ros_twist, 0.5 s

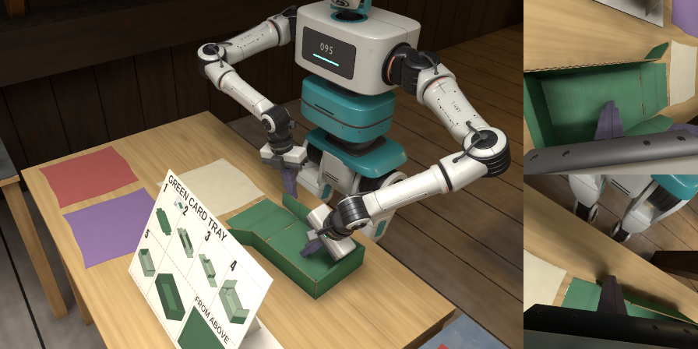R 313 72 44, -14 17 -98, -31 93 20, 0. L 418 247 16, 3 -50 -86, 4 -86 50, 0. Base. Camera 1053 871 920, -50 -64 -59, -79 62 0

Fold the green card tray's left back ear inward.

right_twist: {linear: {x: 0.118, y: 0.026, z: 0.000}, angular: {x: 0.01, y: -0.10, z: -0.24}}
right_gripper: {position: 0.000}
left_twist: {linear: {x: 0.000, y: 0.000, z: 0.000}, angular: {x: 0.00, y: 0.00, z: 0.00}}
left_gripper: {position: 0.000}
cmd_vel: {linear: {x: 0.000, y: 0.000}, angular: {z: 0.000}}
